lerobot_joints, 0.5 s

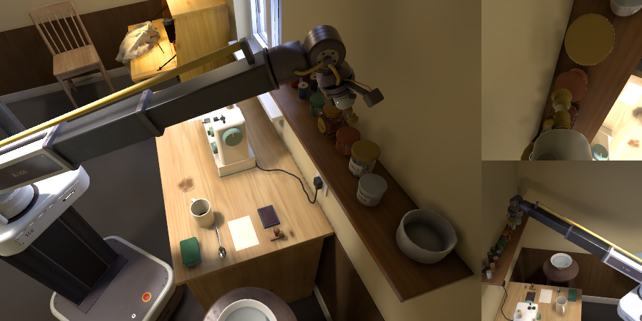R joints -28 108 237 250 0 -83 -135, 935 471 101, 37 19 -91, -23 -93 -29, 40. Torso joints 701. Camera 1003 -78 560, -39 55 -74, 87 48 -10
{"j1.pos": -28.1, "j2.pos": 107.8, "j3.pos": 236.9, "j4.pos": 250.0, "j5.pos": -0.3, "j6.pos": -82.9, "j7.pos": -135.3, "grip.pos": 100, "t1.pos": 701.1}

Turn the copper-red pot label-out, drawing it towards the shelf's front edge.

{"j1.pos": -28.5, "j2.pos": 107.4, "j3.pos": 238.9, "j4.pos": 252.0, "j5.pos": -0.1, "j6.pos": -84.5, "j7.pos": -135.3, "grip.pos": 100, "t1.pos": 701.1}
